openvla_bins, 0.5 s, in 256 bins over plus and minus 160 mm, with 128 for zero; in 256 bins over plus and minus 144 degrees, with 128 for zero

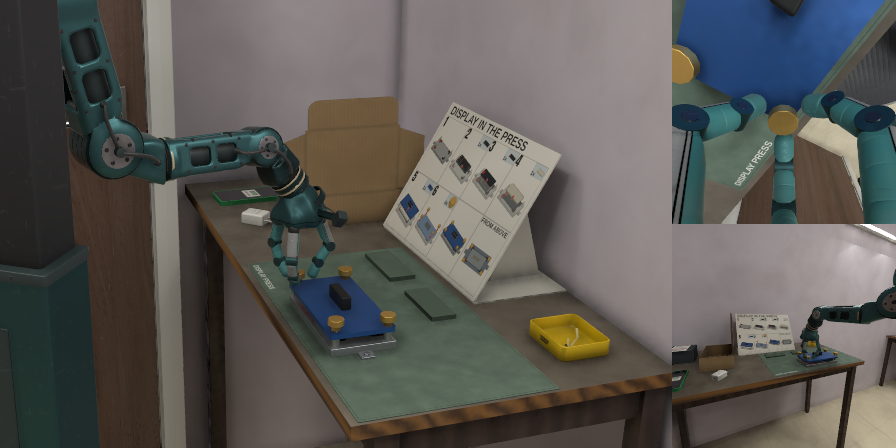R -66 83 1745, -2 94 34, -93 10 -35, 35, tips 0 -26 152, 22 13 152, -22 13 153. Base. Camera 731, 2 -94 -34

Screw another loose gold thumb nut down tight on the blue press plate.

128 128 128 127 167 142 10 128 138 124 116 121 122 141 121 121 128 128 128
